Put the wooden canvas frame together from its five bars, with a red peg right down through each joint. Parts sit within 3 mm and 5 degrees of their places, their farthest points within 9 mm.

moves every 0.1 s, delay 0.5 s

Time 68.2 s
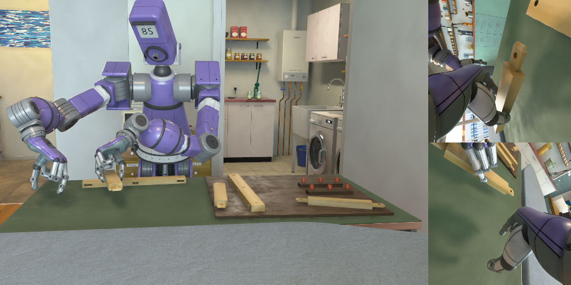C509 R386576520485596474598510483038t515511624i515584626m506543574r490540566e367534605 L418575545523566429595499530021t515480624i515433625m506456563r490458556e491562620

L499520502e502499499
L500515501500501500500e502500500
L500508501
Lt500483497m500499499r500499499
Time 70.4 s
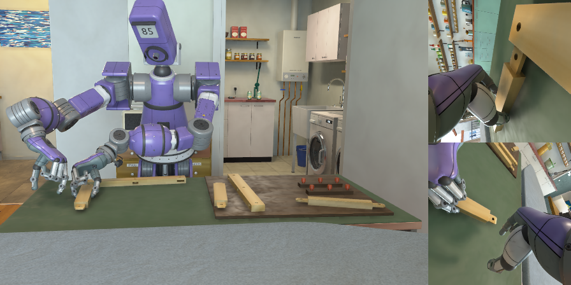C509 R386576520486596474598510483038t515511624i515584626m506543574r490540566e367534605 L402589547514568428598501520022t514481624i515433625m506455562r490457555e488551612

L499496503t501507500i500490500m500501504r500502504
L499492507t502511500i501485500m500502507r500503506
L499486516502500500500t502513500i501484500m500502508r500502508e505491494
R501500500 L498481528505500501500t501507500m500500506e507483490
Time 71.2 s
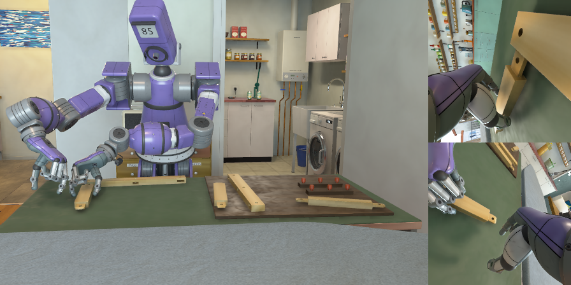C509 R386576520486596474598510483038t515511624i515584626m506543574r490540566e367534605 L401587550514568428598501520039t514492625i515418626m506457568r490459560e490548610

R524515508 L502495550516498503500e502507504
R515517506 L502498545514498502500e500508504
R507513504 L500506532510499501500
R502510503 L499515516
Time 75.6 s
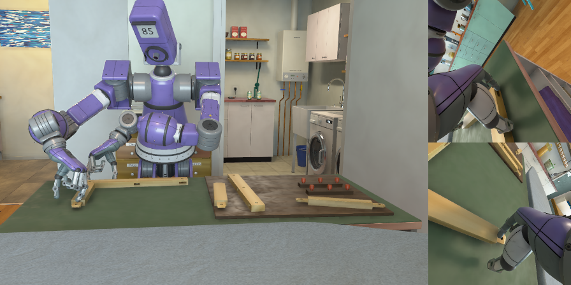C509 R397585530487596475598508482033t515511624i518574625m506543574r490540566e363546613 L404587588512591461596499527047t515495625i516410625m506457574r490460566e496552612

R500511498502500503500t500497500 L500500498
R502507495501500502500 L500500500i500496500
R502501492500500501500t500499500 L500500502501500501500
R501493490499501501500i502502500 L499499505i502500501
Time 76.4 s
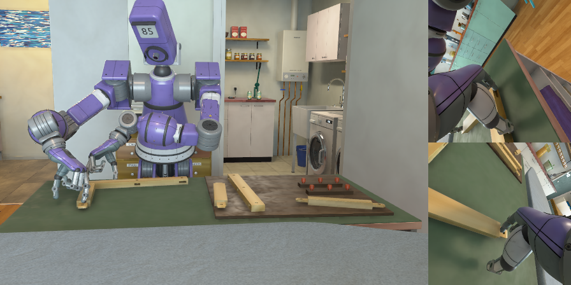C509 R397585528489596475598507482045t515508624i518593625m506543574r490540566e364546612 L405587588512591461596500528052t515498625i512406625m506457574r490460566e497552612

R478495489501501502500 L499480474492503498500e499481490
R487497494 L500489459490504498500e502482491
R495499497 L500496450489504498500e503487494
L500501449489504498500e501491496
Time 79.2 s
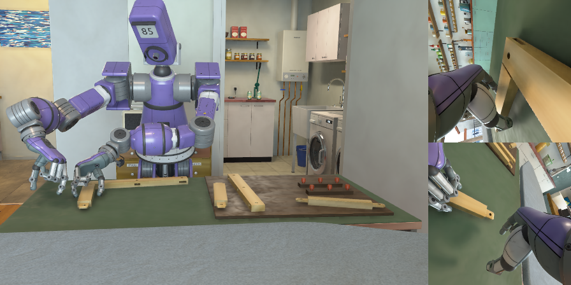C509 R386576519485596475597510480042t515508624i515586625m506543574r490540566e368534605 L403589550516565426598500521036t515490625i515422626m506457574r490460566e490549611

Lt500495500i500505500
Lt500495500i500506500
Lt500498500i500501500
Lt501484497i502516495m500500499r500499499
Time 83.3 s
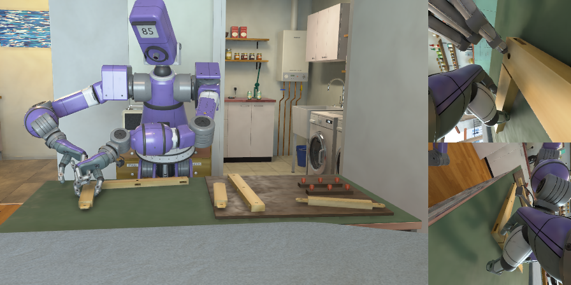C509 R386585577511583446598500520042t515508624i512587625m506543574r490540566e327539661 L404589549517566426598500522020t515479624i515433625m507455563r490457555e490549611

R499513505 L502500489
Ri509496502 L502500489500500500500
Ri509495502 L502500489
Ri510495502 L502500489
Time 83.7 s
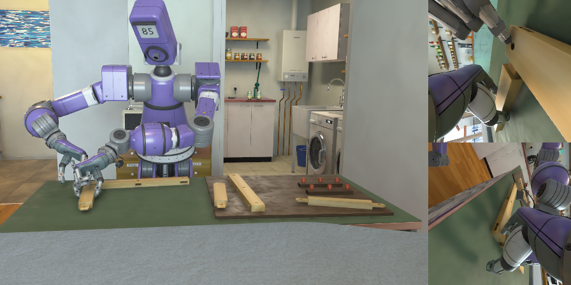C509 R386585578511584446598499520043t515508624i512588625m506543574r490540566e327539662 L404589546517566427597500523020t514480624i515433625m507455563r490457555e489548611

Ri510494502 L502500490500501500500
Ri511494502 L502499491
Ri511493501 L502499491500501500500e500493497
Ri511493501 L501500491500501500500
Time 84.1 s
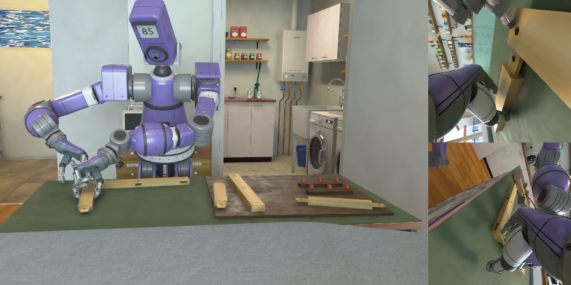C509 R386585578511584446598499520043t515508624i512588625m506543574r490540566e327539662 L405589543517566427597500523020t514479624i515433625m507455563r490457555e489547610

R498512502i510492501 L501501493500501500500
R498507502i510492501
R498501502501499505500
R498495501500499504500i508492501
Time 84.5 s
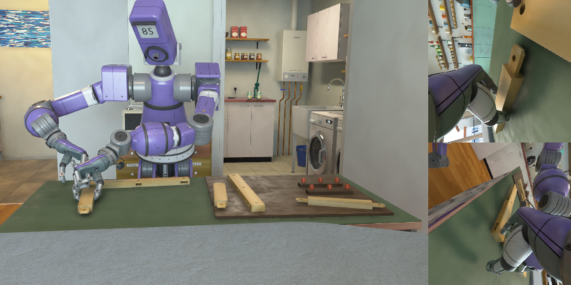C509 R386585578512584447598499520043t515508624i513588625m506543574r490540566e327538662 L406589539517566426598500522020t514479624i515433625m507455563r490457555e489546610

R498491499
R499488498499500503500i501497500
R500490499i494504499 L500500500
Ri492506499
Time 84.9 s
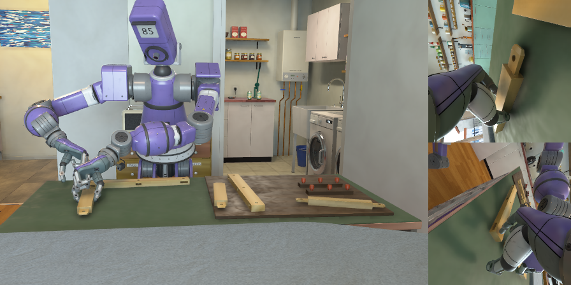C509 R386584578511584447598499520042t515508624i518587626m506543574r490540566e327538662 L407589536516566426598500521020t514479624i515433625m507455563r490457555e488544609

hold
Ri496503500
hold
R497500499t500503500i499497500
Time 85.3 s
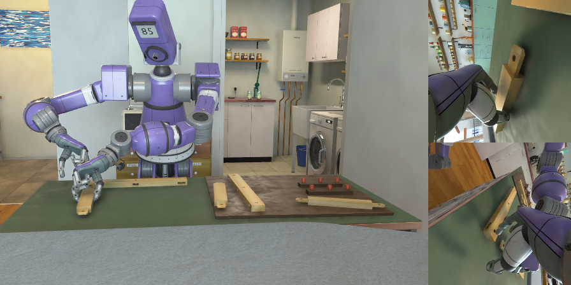C509 R386580578509584447598503521038t515508624i523580626m506543574r490540566e326535661 L407589536516566426598500521020t514479624i515433625m507455563r490457555e489544609

R491499496501501500500t501512499i501487499m500500498r500500498
R481497491502504500500t500501500i500499500m500501500r500501500
R470495483504506501500t500499500i500502500r500500501
R466495473505508501500m500500501r500500501
R468495462506510501500t500498500
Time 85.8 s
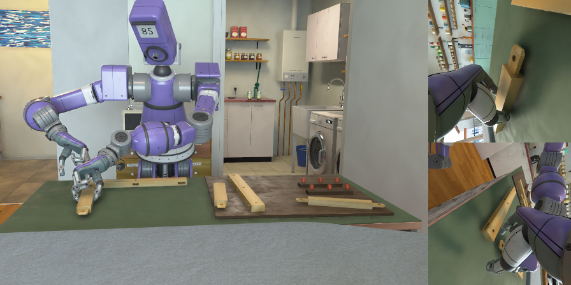C509 R386580578509584446598503521042t515508624i515586626m506543574r490540566e326535661 L407589536516566426598500521020t514479624i515433625m507455563r490457555e488544609

R476497454507510502500 L499500501
R487498448506510502500 L497500504500501500500
R497499445506510502500 L495500507500502500500
R502499444506510502500 L494501508501502500500
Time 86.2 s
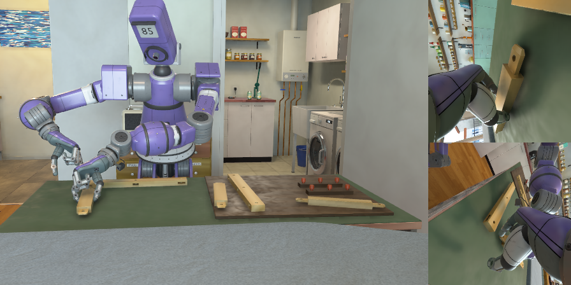C509 R377578574506586449599503516036t515512624i515582625m506544574r490541566e326534660 L407589536516566426598500521020t514479624i515433625m507455563r490457555e488544609

R510499446506509502500 L493500508501502500500
R520499447506510502500 L492500509500503500500
R528498454506510503500 L494500509
R533498463505509503500 L495500507501502501500
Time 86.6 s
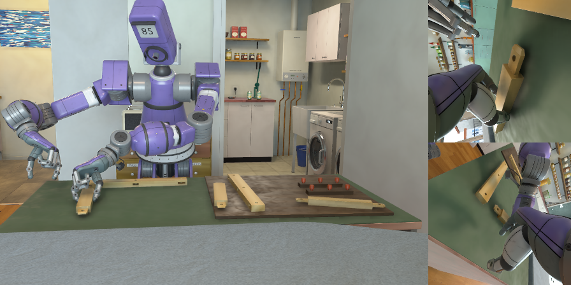C509 R366577555498590457600504502038t515510624i515583625m506543574r490540566e334542643 L406589537515566426598500521020t514479624i515433625m507455563r490457555e488544609

R531499473503507502500 L496500505
R522500482502505501500
R512500490501503501500 L499500501
R505500496
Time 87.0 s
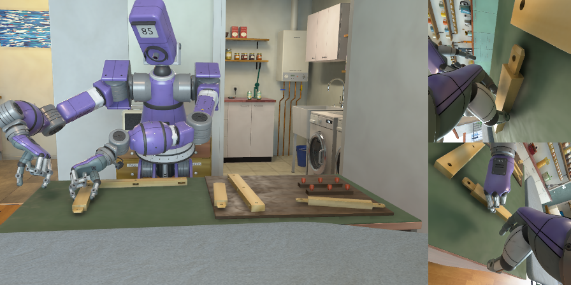C509 R372577529490594469599506487038t515510624i515583625m506543574r490540566e356538614 L402589541512566426599500517020t514479624i515433625m507455563r490457555e488545609

hold
hold
hold
L499501503
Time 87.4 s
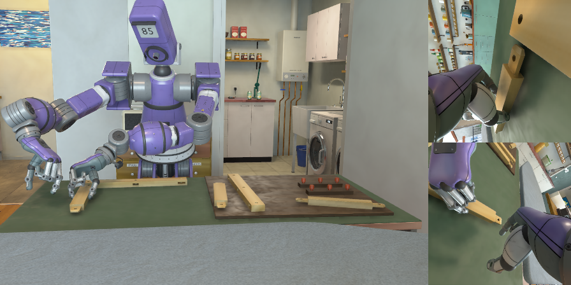C509 R382576520485596475597509479038t515510624i515583625m506543574r490540566e366534606 L401589543511567426599501515020t514479624i515433625m507455563r490457555e488545609

L498501505499500500500
L498501506
L499501505
L500501503
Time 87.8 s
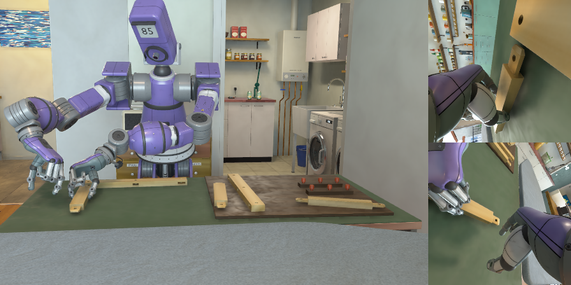C509 R384576519484596475597510478038t515510624i515583625m506543574r490540566e367534605 L401589543511567426599501515020t514479624i515433625m507455563r490457555e488545609

L500501501
hold
hold
L500501501t503477494i504522493
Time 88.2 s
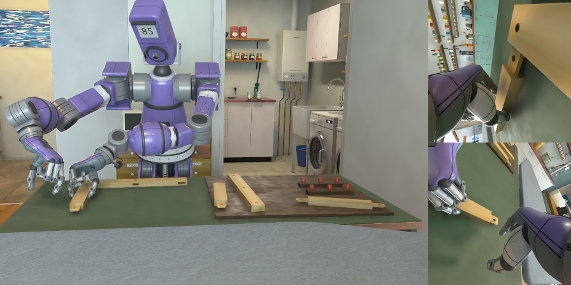C509 R384576519484596475597510478038t515510624i515583625m506543574r490540566e367534605 L400589545511566426599501515020t514479624i515433625m507455563r490457555e488547610

L500501502t501500500i500501500
Lt500501500i500499500
Lt500501500i500499500
L500501500t500501500i500499500
L500500501t500502500i500498500
L499496503t501506500i500491500m500501504r500501504
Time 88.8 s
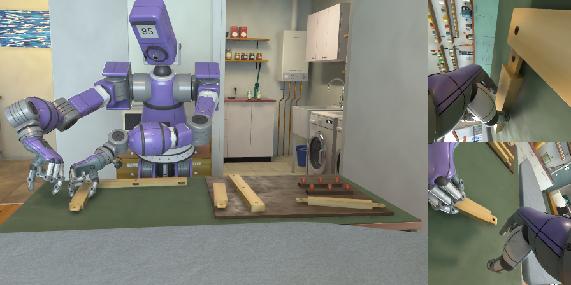C509 R384576519484596475597510478038t515510624i515583625m506543574r490540566e367534605 L400589546511566426599501515022t514481624i515433625m507455563r490457555e488547610

L499492506t501509500i500486500m500500506r500501505
L499486516502500500500t501512500i500484500m500500506r500501506
R501500500 L500481527505500500500i500489500m500500506r500501505e509493495
R505502501 L502483539511499501500m500501505r500501505e511494496
R512505502 L505491548515498502500r500501504e512499499
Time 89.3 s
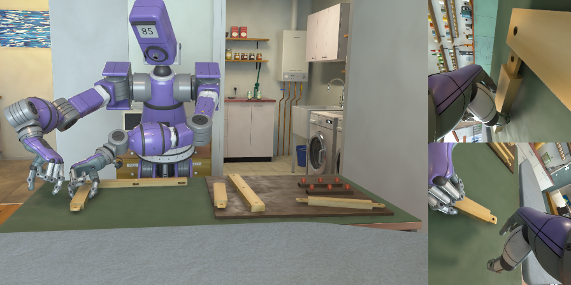C509 R384576519484596475597510478038t515510624i515583625m506543574r490540566e367534605 L400589546511566426599501515025t514483624i515430626m507455563r490457555e488547610

R522509504 L505494553518498503500
R528513505 L506495551518499503500
R524515505 L505495549517499502500t500499500m500500501
R515516504 L505498543515499501500
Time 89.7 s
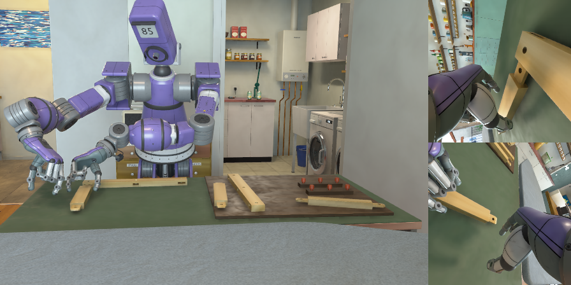C509 R384576519484596475597510478038t515510624i515583625m506543574r490540566e367534605 L400583555511570429599501515046t515495625i515412626m507456571r490459563e492545609

R507513503 L502507531510499501500
R502509503 L500515517
R499505502 L500516504
L500513497
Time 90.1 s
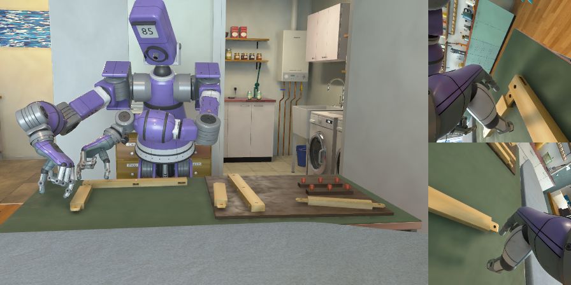C509 R392580520484596475597510478038t515510624i515583625m506543574r490540566e368539606 L402581576508584447599501517048t515496624i515411626m507457573r490460566e496547610

R498504503 L501508495501500500500
R498505506 L501503495
R497507509502500501500 L501500495500499500500
R495509510 L502500495
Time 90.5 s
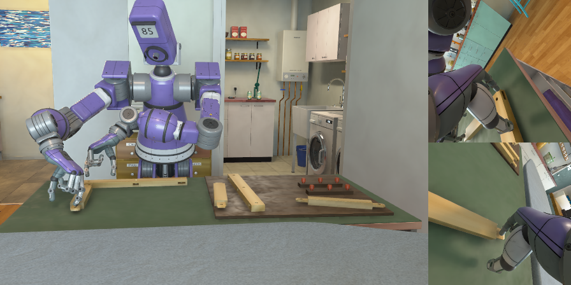C509 R396585522484595475597510478038t515510624i515583625m506543574r490540566e368542608 L403584590508591459598500518047t515496624i515411626m507457574r490460566e497552612

R495511510i503499501 L503501494500498500500
R495513510503500502500 L503501493t500495500i499504500m500500499r500500499
R495514511i505495501e493502505 L503501493499497499500t500490500i499509500m500500497r500500497
R495516511504499503500i505492501 L504501491t500488500i499511500
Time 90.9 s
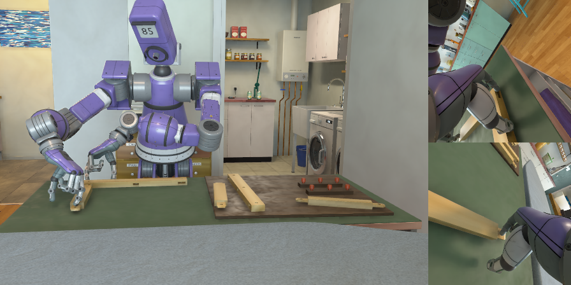C509 R396585523485595474597509477038t515510624i514584625m506543574r490540566e367543609 L403587589507591460598500518047t515496624i515411626m507457574r490460566e497552613

R496516509i506489501 L504501491499497499500t500495500i498506500m500500497r500500497
Ri507487501 L504502492t499509500i498492500m500500502r500500502
Ri507485501 L503502493t498513500i497488499r500500503
Ri507484501 L502501494500498499500t498512499i497487498
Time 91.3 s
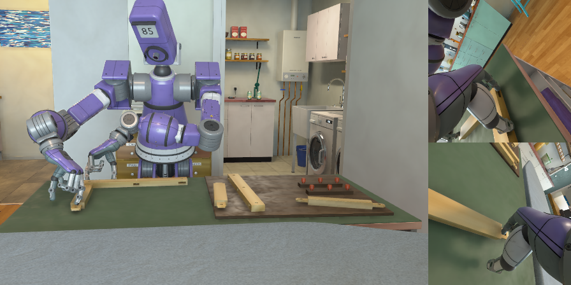C509 R395585526486596474597508476041t515510624i512589625m506543574r490540566e364545612 L404587588508592461598500519046t516495625i517411626m507457574r490460566e498552613

Ri508484501 L501501495t497508499i496490498
Ri508483501 Li496493499
Ri508482501 Li495495499
Ri508482501 Lt498500499i495497499
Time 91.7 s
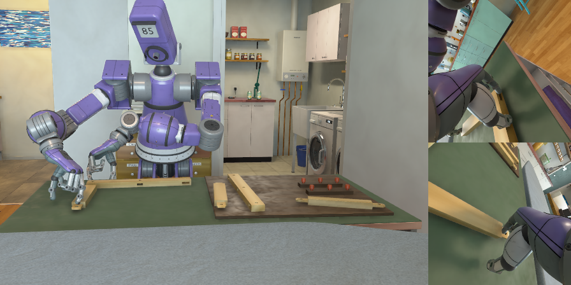C509 R395586528486596474597507476042t515510624i512591624m506543574r490540566e362545613 L405587586509591460598500521035t517488625i518419626m507457571r490460563e498552613

Ri508482501 Li494499499
Ri508482500 Lt499498500i495501500
Ri508482500 Lt499497500i495502500
Lt499496501i495503500
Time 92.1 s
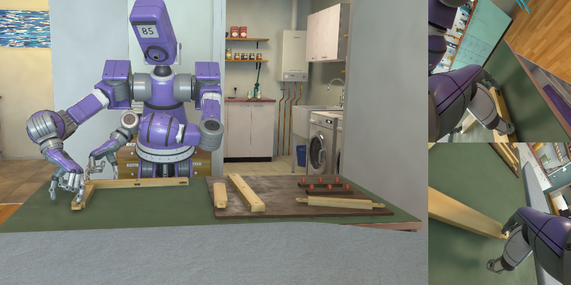C509 R395586528487596474597507476041t515510624i513588625m506543574r490540566e362545613 L405587586510591460598499522054t515500624i517407625m507457574r490460566e498552613

Ri507483499 Li496503500
Lt500498501i496503500
R497517507i506483499 Lt501499500i496503500
R500517508
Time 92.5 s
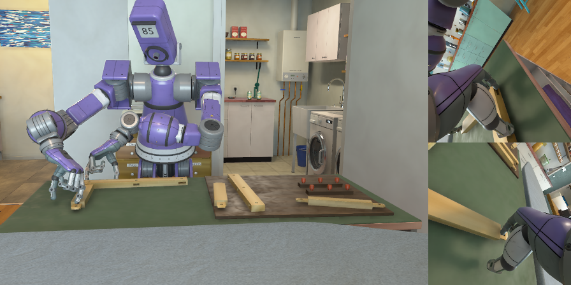C509 R395585528487596474597507476039t515510624i514585625m506543574r490540566e362545613 L405587586510591461598499522054t514500623i515406625m507457574r490460566e498552613

R501517510i505492500 L502501493
R501517512i504498501 L502501492
R499517512i504502502 L502500492499497500500
R497518513i504504502 L503500490e502497498
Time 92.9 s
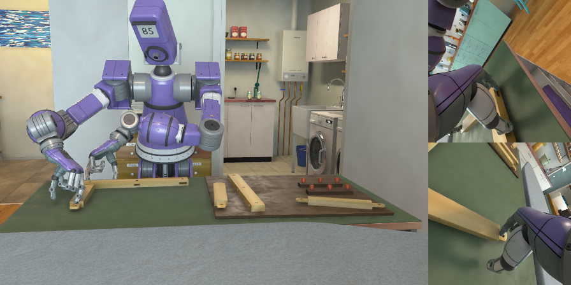C509 R395585528487596474597507476036t515510624i516580625m506543574r490540566e362545613 L405587586510591461598499521048t514496624i515409625m507457574r490460566e498552613

R497519511505498503500i504506502 Li494499499
R498519509i505506501
Ri506505501 L503501490
Ri507503501 Li493500498
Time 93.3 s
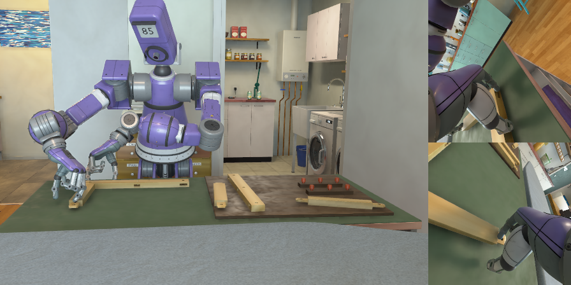C509 R396585529486596474597508476032t515510624i517571624m506543574r490540566e361546614 L405587587509591461598499521047t515496624i516412626m507457574r490460566e498552612

hold
Rt500499500i508501501 Lt500502500i492498499
R499516504504498504500t500498500i508502501 L502500493i492497499
R500512501503499504500 L502500495499498500500
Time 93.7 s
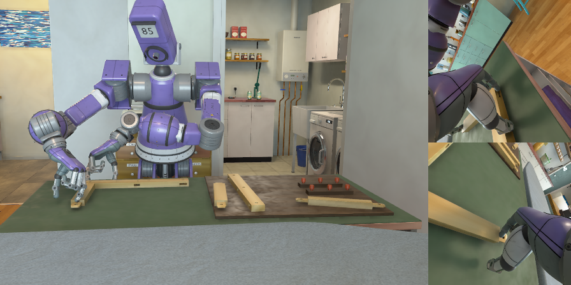C509 R396585531486596474597507476036t515510624i514579625m506543574r490540566e360547615 L405587586509592461598499521047t515496624i517411626m507457574r490460566e498551612

R500507498502499503500i509498502 L501500498500499500500
R500503496501499502500 L500500500500499500500i494500500
R500498494 L499499503i496500500
R501492494500500501500i503498501 L499497506500499500500i497500500
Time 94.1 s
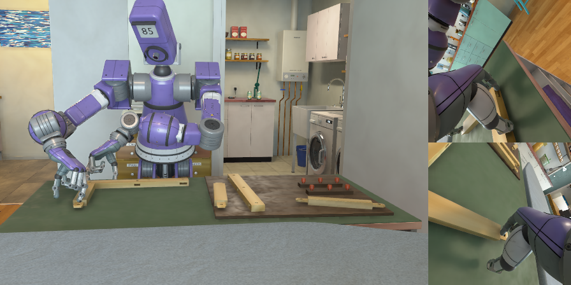C509 R396585531487596475597507476040t515509624i514586625m506543574r490540566e360547615 L405587586509591461598499521049t515497624i516409625m507457574r490460566e498551612

R509486493i500498500 L499487508i498501500
R519482492i496499499 L500477508i501501500
R532487492500499502500i494500499 L511475500499496499500i503501500
R542492492501499502500i495501499 L523477492498493498500
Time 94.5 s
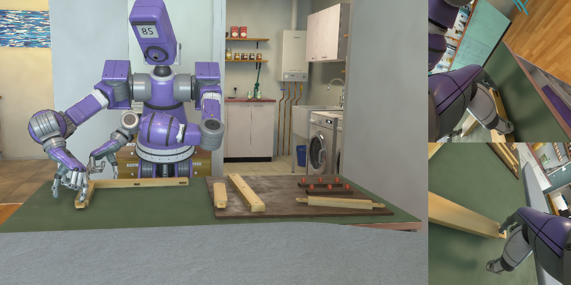C509 R396585529487596475597507475042t515508624i521587626m506543574r490540566e361546614 L405587587509591461598499521051t515498624i511407625m507457574r490460566e498552612

R543495493i497501499 L537487488497492497500
R538496494500500501500 L547496485497492497500i501500500e536494501
R527498496500500501500i499500500 L550500483498492498500e541495505
R518498497 L552501482498492497500e542495508
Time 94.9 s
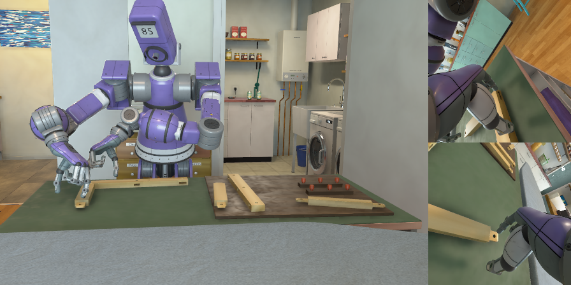C509 R402579526486596474597507475041t515508624i520585626m506543574r490540566e366543609 L405580590510591460598499522051t515498624i512408625m507457574r490460566e498549611

R508499499 L551501483498492497500e539495510
L551501483497491497500e539495512
L550501483497491497500e537494514
L551500482498491497500
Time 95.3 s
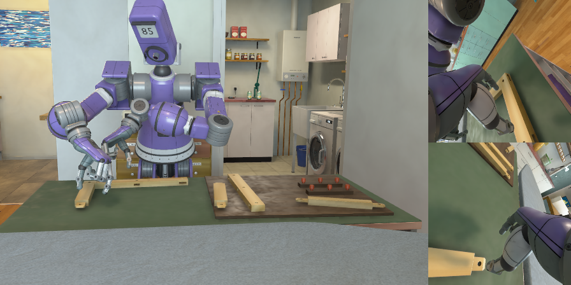C509 R418577524484596475597510476041t515508624i516586625m506543574r490540566e375542605 L420575585517589458595497532051t515498624i514408625m507457574r490460566e508547610

R500501500 L552500482498492497500
L551501483497492497500
L551501483497491497500
L550501483497491497500
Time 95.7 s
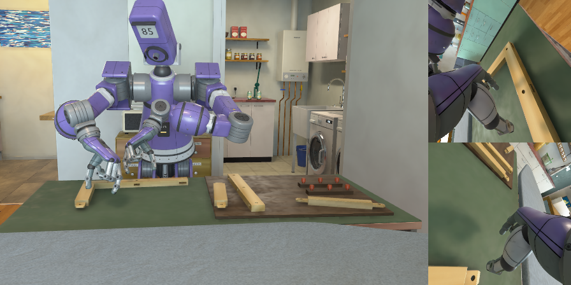C509 R422576523484596475597510476041t515508624i515586625m506543574r490540566e378541603 L443576577525587458590495544051t515498624i515408625m507457574r490460566e526544615

L551501483498492497500e525489519
L552500482498492497500e523488519
L552500482497491497500e521489519
L550501483497491497500
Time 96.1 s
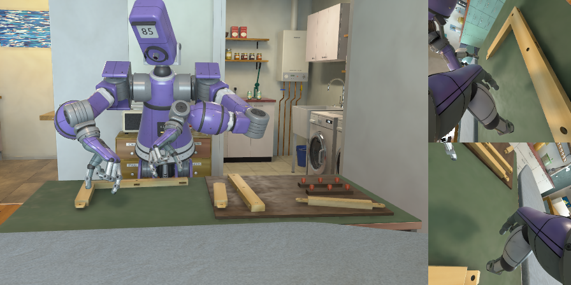C509 R422576523484596475597510476041t515508624i515586625m506543574r490540566e378541603 L466575570534584458583494555051t515498624i515408625m507457574r490460566e541541623

L552501482497491497500
L551501483497492498500
L552501482497491497500
L551500482497491497500
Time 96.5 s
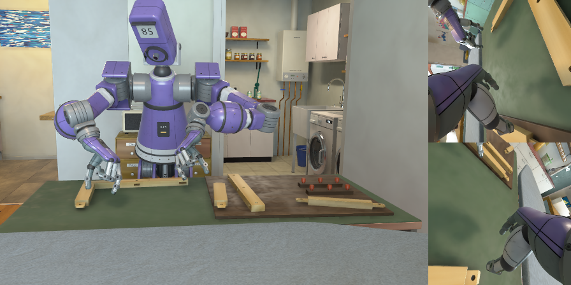C509 R422576523484596475597510476041t515508624i515586625m506543574r490540566e378541603 L489575562543581460575492566051t515498624i515408625m507457574r490460566e553537632

L550500483497492497500
L551500483497492497500e506493507
L552501482497491497500e504493504
L551501482497491498500
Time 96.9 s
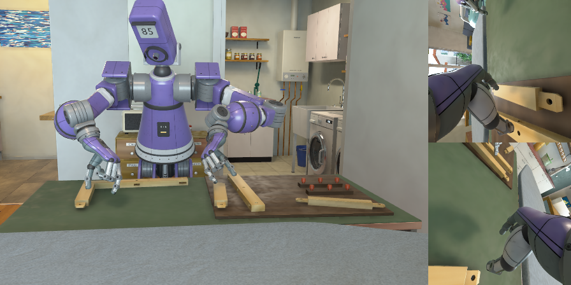C509 R422576523484596475597510476041t515508624i515586625m506543574r490540566e378541603 L512576555551578463565493575051t515498624i515408625m507457574r490460566e560534640

L550501483497492498500
L552500482497492497500
L553500482497492497500
L550500482497492497500
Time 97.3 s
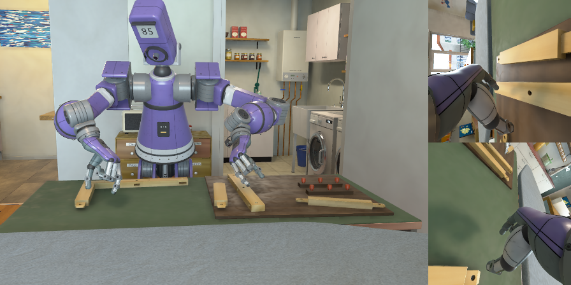C509 R422576523484596475597510476041t515508624i515586625m506543574r490540566e378541603 L538575546560573468553493584051t515498624i515408625m507457574r490460566e563531644

L550501482497492497500
L546502483497492497500
L540505485497491497500
L532508488497491497500
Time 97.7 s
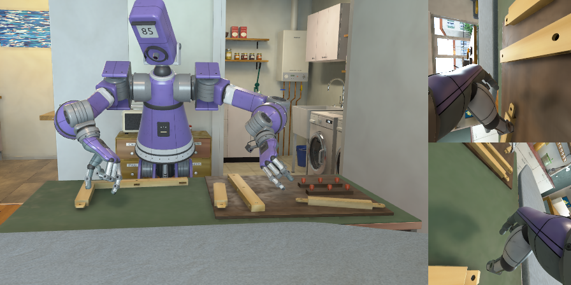C509 R422576523484596475597510476041t515508624i515586625m506543574r490540566e378541603 L558576540565570472543495590051t515498624i515408625m507457574r490460566e563531644

L522509491497493497500
L513509494498494498500
L505506497
L501502498499499499500
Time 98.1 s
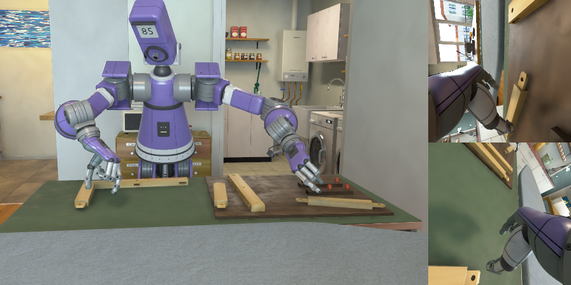C509 R422576523484596475597510476041t515508624i515586625m506543574r490540566e378541603 L583576532572566479530498595051t515498624i515408625m507457574r490460566e558532637

hold
L499500500
hold
Rt500502500i500498500 Lt500497500i500504500
